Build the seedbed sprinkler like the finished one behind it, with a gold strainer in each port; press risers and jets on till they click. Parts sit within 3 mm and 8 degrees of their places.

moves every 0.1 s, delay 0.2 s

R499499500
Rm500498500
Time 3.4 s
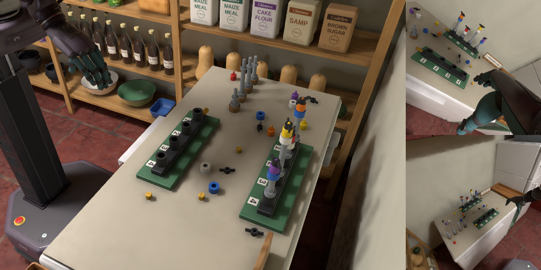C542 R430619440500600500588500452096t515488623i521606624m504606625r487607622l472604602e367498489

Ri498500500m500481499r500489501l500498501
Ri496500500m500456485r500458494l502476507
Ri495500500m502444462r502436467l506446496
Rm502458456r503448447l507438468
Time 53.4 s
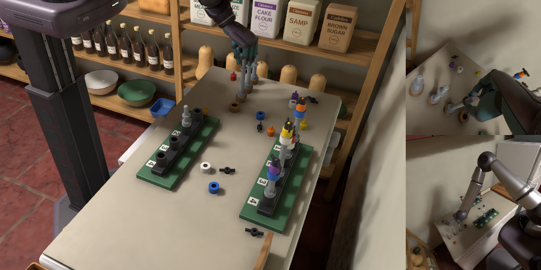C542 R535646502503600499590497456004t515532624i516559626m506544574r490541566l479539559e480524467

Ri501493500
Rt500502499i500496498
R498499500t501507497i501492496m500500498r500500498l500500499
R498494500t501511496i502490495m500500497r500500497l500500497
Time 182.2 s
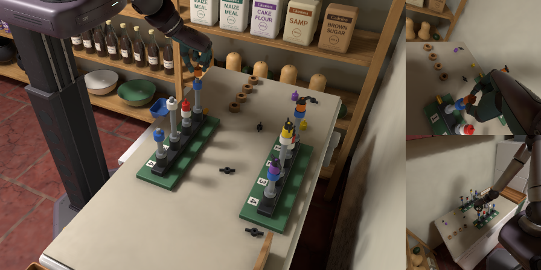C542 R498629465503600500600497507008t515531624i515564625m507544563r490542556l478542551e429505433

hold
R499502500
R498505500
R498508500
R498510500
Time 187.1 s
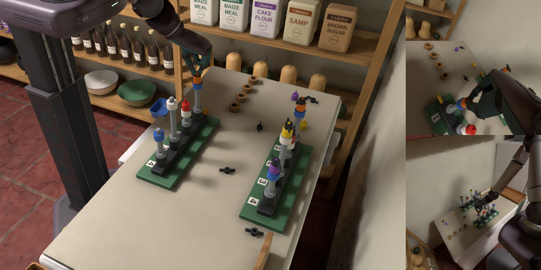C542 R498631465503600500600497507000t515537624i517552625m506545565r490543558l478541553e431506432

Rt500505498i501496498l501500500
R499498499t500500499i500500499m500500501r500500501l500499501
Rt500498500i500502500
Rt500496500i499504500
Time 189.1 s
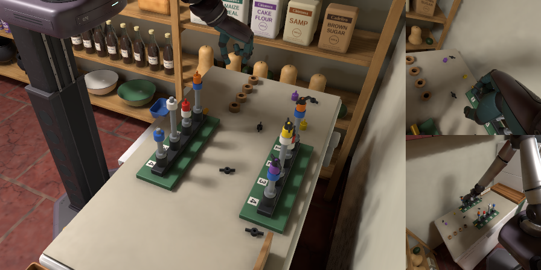C542 R530623464502600500600498507018t515523624i515569625m507544574r490540566l479539560e452502450

R562524499
R560528499
R558532499
R555536499
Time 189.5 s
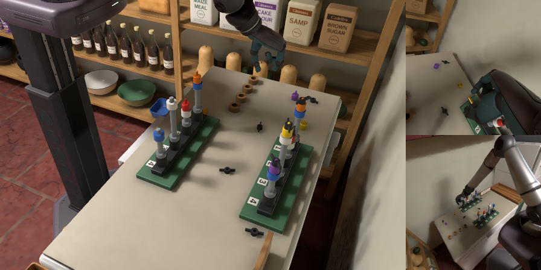C542 R551630464502600500600498507018t515523624i515569625m507544574r490540566l479539560e468513457

R551541499
R546547499
R538553499
R530558499
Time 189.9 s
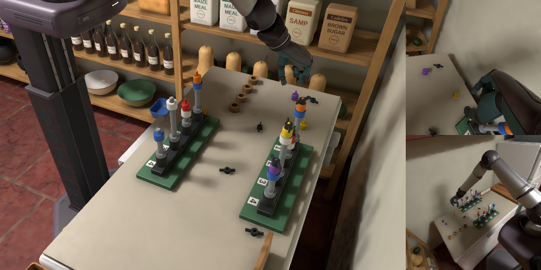C542 R570642464502600500600498507018t515523624i515569625m507544574r490540566l479539560e481530462

R520558499
R511554498
R504541498
R500524499
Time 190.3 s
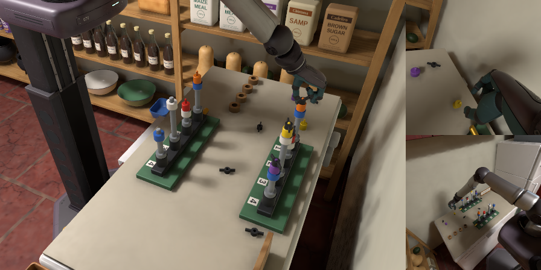C542 R580661464502600500600498507018t515523624i515569625m507544574r490540566l479539560e488551465

hold
hold
hold
R498505499
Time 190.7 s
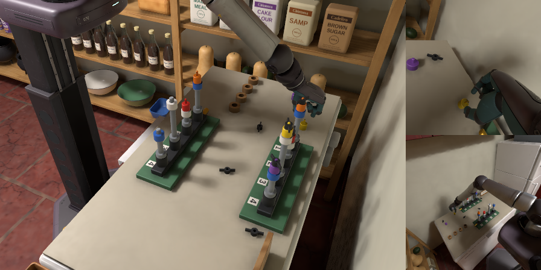C542 R581669464503600500600497507018t515523624i515569625m507544574r490540566l479539560e488557465

R497510498
R497515498
R498516499
R499514499
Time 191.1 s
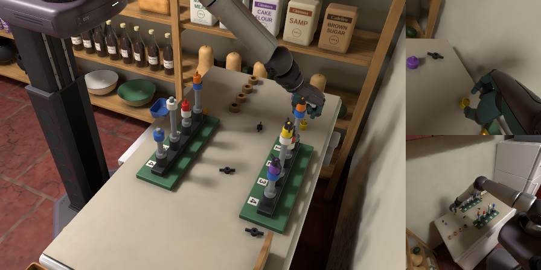C542 R581672463503600500600497507018t515523624i515569625m507544574r490540566l479539560e488560464

R498513500t500505500i500497500
R499508500
R498506500i500497500
Rt500504500i500497500
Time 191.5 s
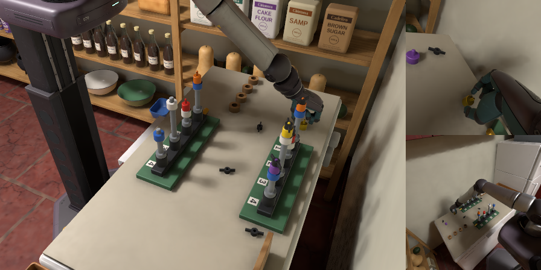C542 R581677463503600500600497507014t515527624i515568625m507544574r490540566l479539560e488564464

Ri500497500
Rt500503500i500497500
Rt500499500i500501500
Rt500504499i501496499l500500499
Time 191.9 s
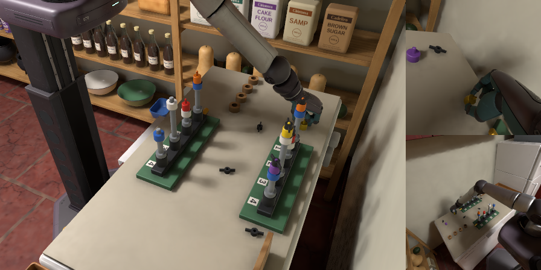C542 R581678463503600500600497507010t515530624i515565625m507544574r490540566l479539560e488565464

R499497500t500508498i501492498m500500497r500500497l500500497
R498486500t500509498i501491498
R497472499t501509498m500500497r500500497
R494455498i501492498m500500497r500500497l501501497e498456499
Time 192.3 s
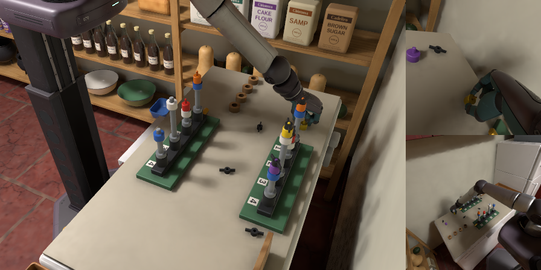C542 R581677463503600500600497507008t515531624i515564625m507544571r490540564l479539557e488564464

R488444496i501491498m500500497e493444495
R480438494m500500497r500500497e487436492
R472437491m500500497r500500497l500500498e480434487
R464441489e474436484
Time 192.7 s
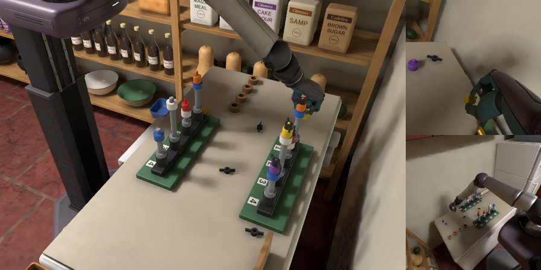C542 R577658462503600500600497507008t515531624i515564625m507544568r490540560l479540554e486548462

R458445487m500500497r500501497l500500498
R452450486
R449454484
R445459483m500501498r499501499l500501499
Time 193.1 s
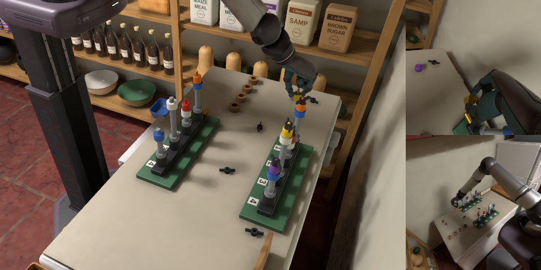C542 R564641458503600500600497507008t515531624i515564625m507544565r491541557l479540552e477527456

R443463482
R440467482
R439470482r500502499l500501499
R438473481
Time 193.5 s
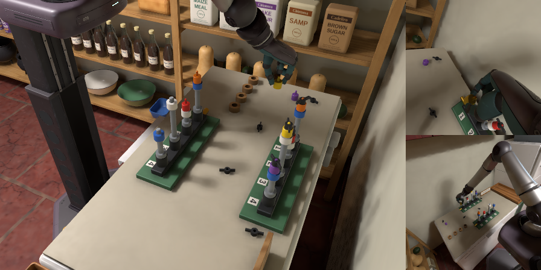C542 R546629452503600500600497507008t515531624i515564625m507545563r490541556l478541551e461512448

R437475480
R436478480
R435481480
R434484481
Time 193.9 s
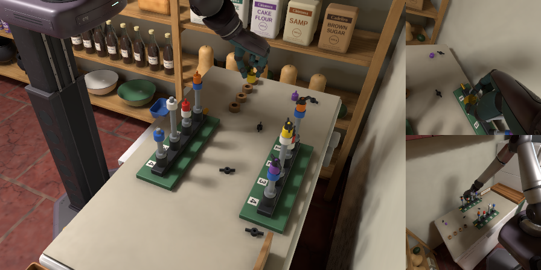C542 R525621446503600500600497507008t515531624i515564625m507545563r490543556l478542551e442503440

R434486480
R434489480
R434493480
R434499481
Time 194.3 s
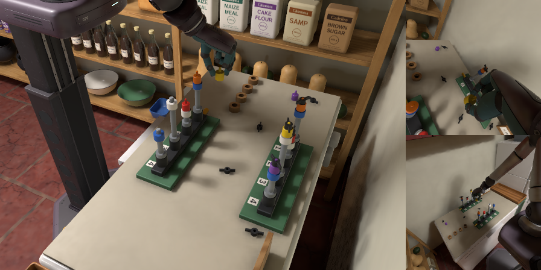C542 R504616439503600500600497507008t515531624i515564625m507545563r490543556l478542551e420499436

R436505481
R449515485
R465523490
R482521496
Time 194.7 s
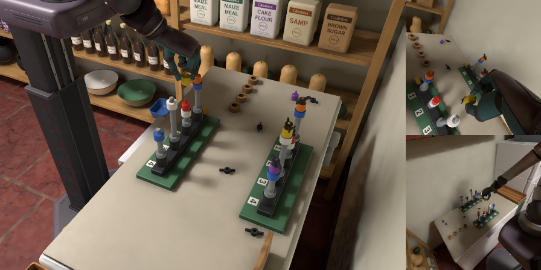C542 R486618434503600500600497507008t515531624i515564625m507545563r490543556l478542551e400501433

R493513499500500500500
hold
hold
hold
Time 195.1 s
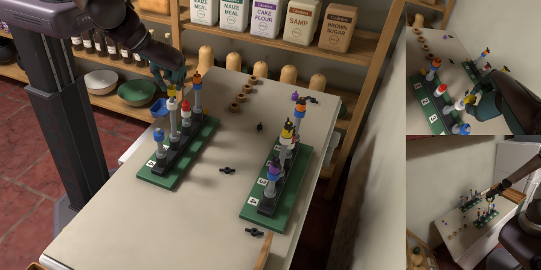C542 R482623432503600500600497507008t515531624i515564625m507545563r490543556l478542551e396505429

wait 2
R499502501
R498505501
R498508501
R498509501
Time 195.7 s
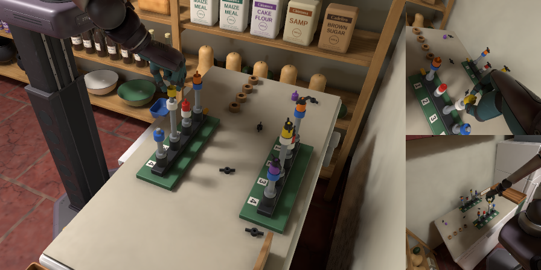C542 R482624433503600500600497507008t515531624i515564625m507545563r490543556l478542551e396506429

R499509501
R499508501t500507498i501493498
R499506501t500502499i500498499
Rt500499500i500501500
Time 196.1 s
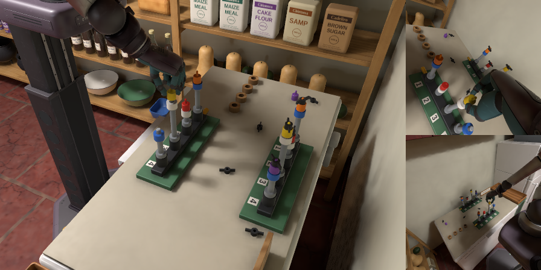C542 R482627433503600500600497507008t515531624i515564625m507545563r490543556l478542551e396508426

Rt500497500i500503500
Rt500496500i500504500
hold
Rt500497500i500501500m500499504r500499502l500499501
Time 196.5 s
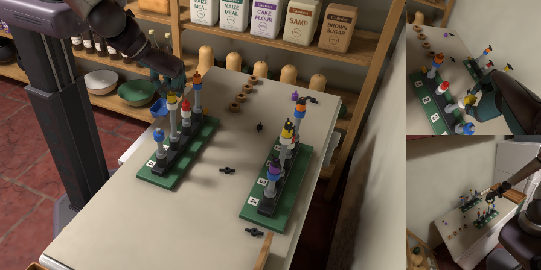C542 R482628433503600500600497507013t515528624i515567625m507545563r490543556l478542551e396509426

Rm500498507r500498506l501498505
R500498501i500500501m500498508r500499505l500498504
R501491500m499500503r500499503l501499506
R501485500t500505500i500495500m499501505r500499506l500499505
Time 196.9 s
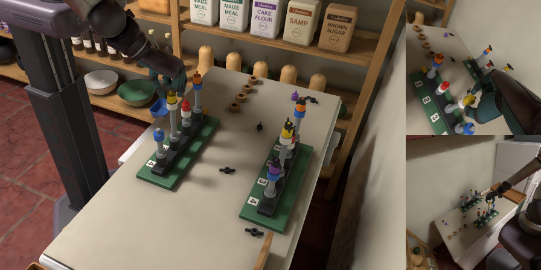C542 R482628433503600500600497507015t515525624i515568625m507543569r490541560l478540554e396509426

R501485500i500493499
Ri500493499
Rt500504500i501494500
Rt500503500
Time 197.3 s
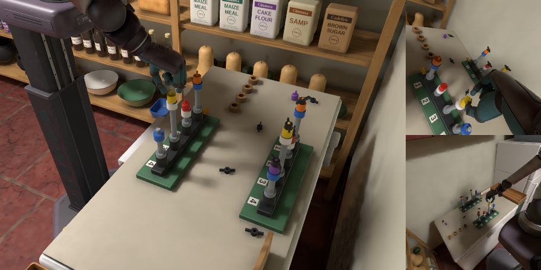C542 R482624432503600500600497507008t515530624i515563625m506544574r490540566l478539559e396506429

Rt500503500i501496500
Rt500504500i500495500
Rt500504500i500495500
Rt500504500i500495500
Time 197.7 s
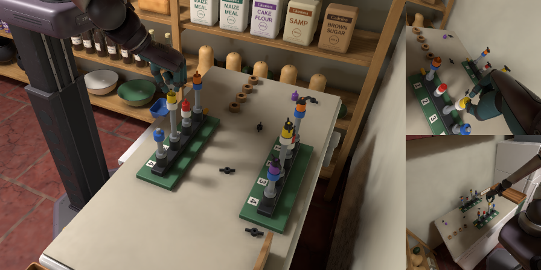C542 R482624432503600500600497507001t515534624i516557626m506544574r490540566l478539559e396506429

Rt500504500i501495500
Rt500501500i501497500
Rt500504499i501495498r500500499
Rt500508497i501491496m500500497r500500497l501501498
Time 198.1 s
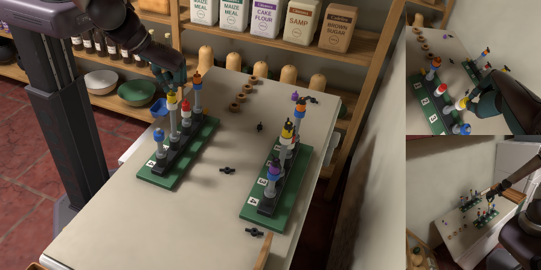C542 R482624432503600500600497507000t515536625i517554626m506544574r490540566l478539559e396506429

Rt501511496i501491496
Ri501493497m500500497r500500497l501501497
R499500501t502511496i501495497m500500497r500500497
R499501501t502511497m500500497r500500497l500500498
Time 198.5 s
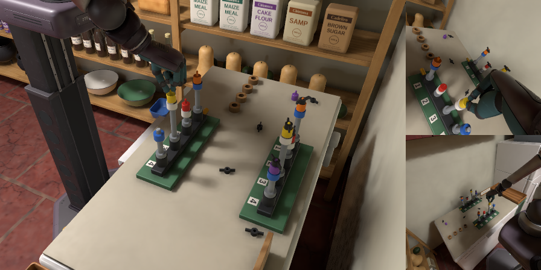C542 R482624432503600500600497507000t515535624i517550625m506544570r490540562l479540556e396506429

R499503501m500500497r500500497l500500498
R499505501m500500497r500500497l500500498
R499509501
R499513501m501500497r500501497l500501498
R499516501
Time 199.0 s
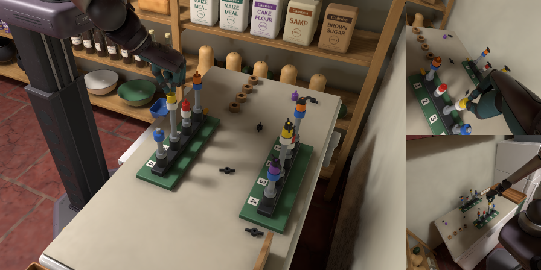C542 R482625433503600500600497507000t515535624i517550625m506544567r490540559l479540554e396507428

R499515500t502512496m500500497l500501498
R498515500t501511497i501493497m500501498r499501499l500501498
R498514500
R498509499
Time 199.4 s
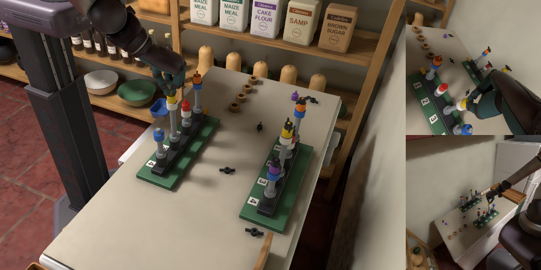C542 R482626433504600500600496507000t515535624i517550625m506544563r490541557l478541552e397508427

R498503499i501494497r500502499
R498498499
R498495499
R498495500
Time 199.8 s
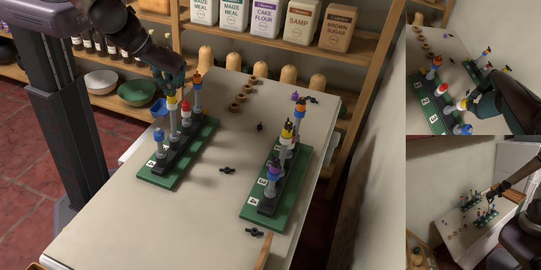C542 R482626433503600500600497507000t515535625i517550625m507545563r490543556l478542551e397507427

hold
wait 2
R499497499t500505499i500497499
Rt500499500i500501500
Rt500498500i500502501
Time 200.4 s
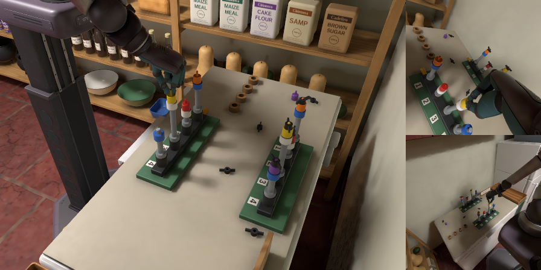C542 R482625433503600500600497507000t515535625i517550625m507545563r490543556l478542551e396507428

Rt500496500i499504501
Rt500492500i498512501m500499503r500499502l500499501
Rt500494500i498513499m500499506r500498505l501497503
Rt500500499i499513497r500499504l500499504
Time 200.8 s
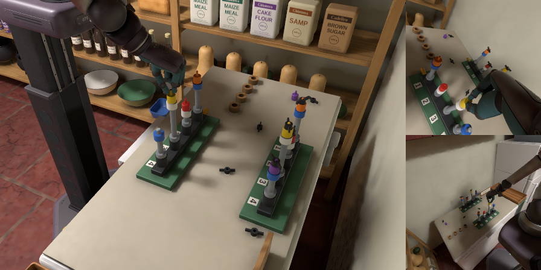C542 R482625432503600500600497507003t515531625i516554626m507545564r490543556l478542551e396506428

Rt500504500i500504498r500498506l500499503
Rt500504500i500500499m500500502r500499505l500499506
Ri500497501m500500502
Rr500500502l501500504
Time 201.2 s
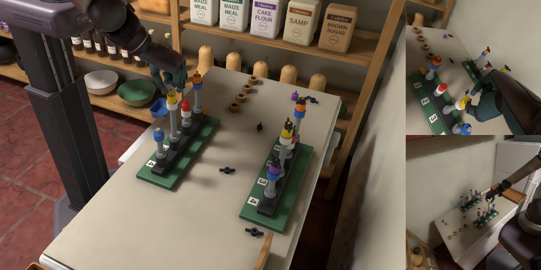C542 R482625432503600500600497507008t515531625i515564625m507544569r490541563l478539556e396506428

Rm499500502r500500502
R500493502t500492500i500507500m499500502
R501480503m500500502
R513472507m500500502
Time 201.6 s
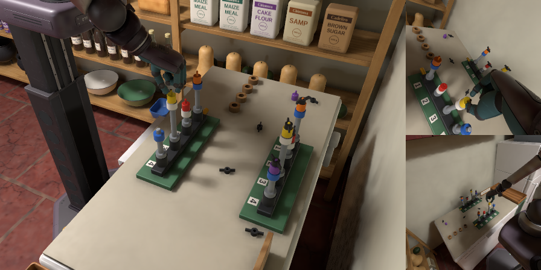C542 R482624432503600500600497507011t515529625i516565625m506544572r490541566l479539560e396506428

R532473514m500500502
R552481520
R565489521
R570496520
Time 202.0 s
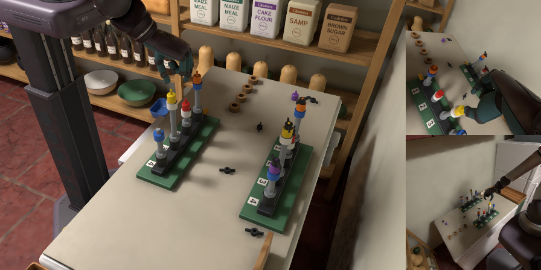C542 R493616437503600500600497507017t515524625i516569625m506544574r490541566l479539560e403499434

R570500518
R569503519
R569505520
R568508524
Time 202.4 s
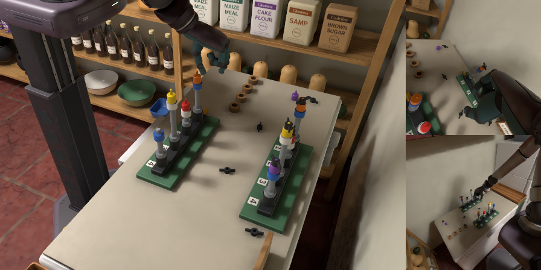C542 R516616442503600501600497507017t515524625i516569625m506544574r490541566l479539560e426499438

R566510527
R563512532
R559514537
R556516542
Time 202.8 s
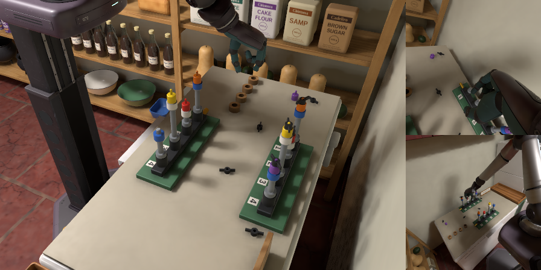C542 R538620451503600501600497507017t515524625i516569625m506544574r490541566l479539560e447503445

R551518546
R547520550
R543522553
R539525554
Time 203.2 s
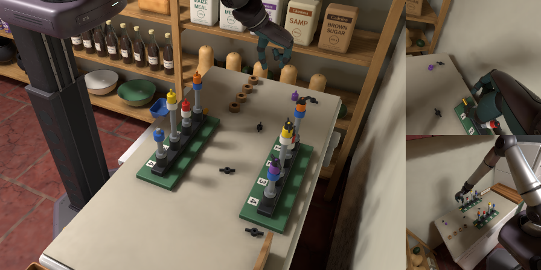C542 R553625464503600501600497507017t515524625i516569625m506544574r490541566l479539560e465508458

R537527555
R534531555
R533534554
R531539550
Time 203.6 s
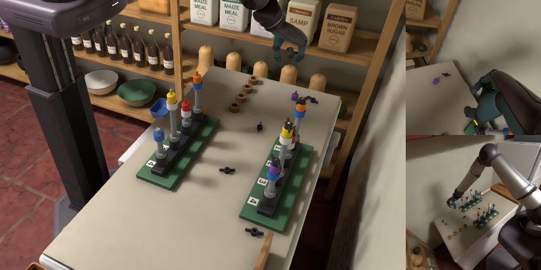C542 R568635484503600500600497507017t515524625i516569625m506544574r490541566l479539560e479517475

R530544546
R528551539
R524557531
R518559522
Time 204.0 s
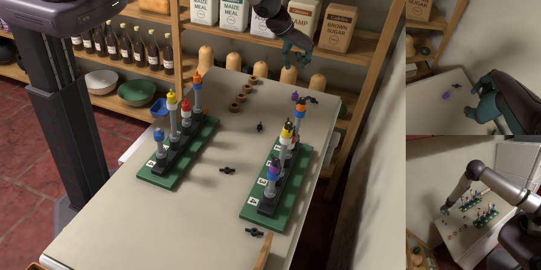C542 R577648497502600500600498507017t515524625i516569625m506544574r490541566l479539560e488532490

R510556513
R504543506
R501525501
hold
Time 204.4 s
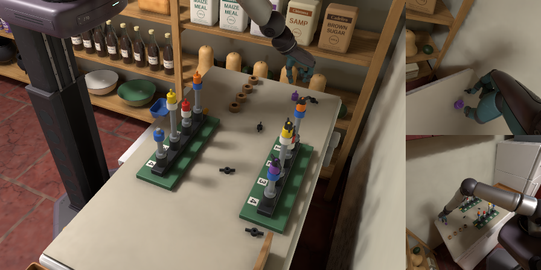C542 R582667503502600500600498507017t515524625i516569625m506544574r490541566l479539560e493550496

R499502499
hold
hold
hold
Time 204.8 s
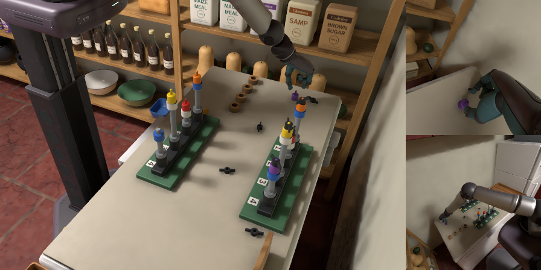C542 R582669503503600500600497507017t515524625i516569625m506544574r490541566l479539560e494553496

hold
R498498499
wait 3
R499504499
R498509498
R498514498
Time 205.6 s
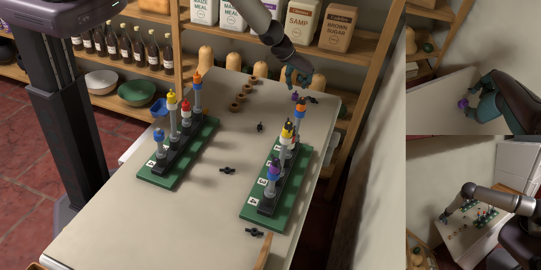C542 R582669503503600500600497507017t515524625i516569625m506544574r490541566l479539560e494553496

R499516499
R498516499
R499513500t500507500i499496500
R498509500
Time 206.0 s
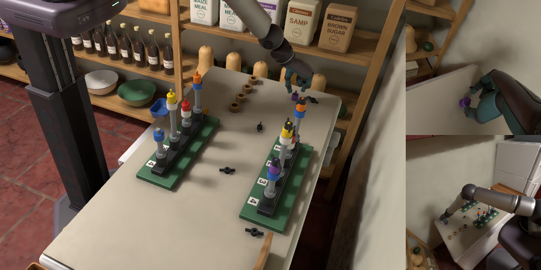C542 R582675503503600500600497507017t515524625i516569625m506544574r490541566l479539560e494558495

R499505500i500495500
Rt500505500i500495500
Rt500501500i500499500
R498500499t501505499i501495499m500500499r500500499l500500499
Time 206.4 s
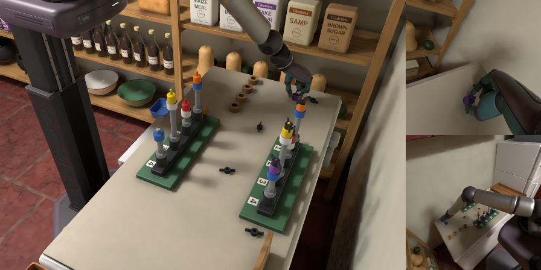C542 R582677503503600500600497507010t515530625i515566626m506544574r490541566l479539560e494561495

Rt501509497i502491497m500500497r500500497l500500497
Rt501510497i502490497
R498497499t501511497i501489497m500500497r500500497l501500497
R498486499m500500497r500500497l501501498
